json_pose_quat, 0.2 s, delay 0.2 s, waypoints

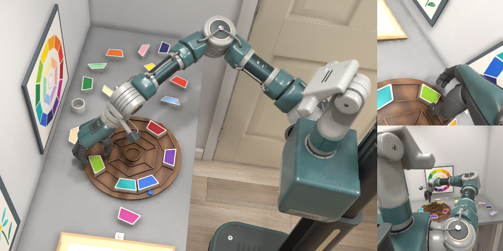R 634 38 65, -1 1 -100, 83 56 0, 45, tips 15 16 124, 24 76 126, 6 76 125, -10 42 59, -22 41 54. Base. Camera 359 693 1181, 2 -60 -80, -98 -19 11
{"arm": {"position": [0.634, 0.038, 0.065], "rotation": [0.006, -0.469, -0.883, -0.001], "gripper": 0.045, "thumb": [0.015, 0.016, 0.124], "index": [0.024, 0.076, 0.126], "middle": [0.006, 0.076, 0.125], "ring": [-0.010, 0.042, 0.059], "little": [-0.022, 0.041, 0.054]}, "base": [0.000, 0.000, 0.000]}

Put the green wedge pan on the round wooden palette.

{"arm": {"position": [0.634, 0.038, 0.084], "thumb": [0.015, 0.017, 0.124], "index": [0.025, 0.076, 0.126], "middle": [0.006, 0.075, 0.125], "ring": [-0.010, 0.039, 0.064], "little": [-0.021, 0.039, 0.058]}, "base": [0.001, 0.001, 0.000]}
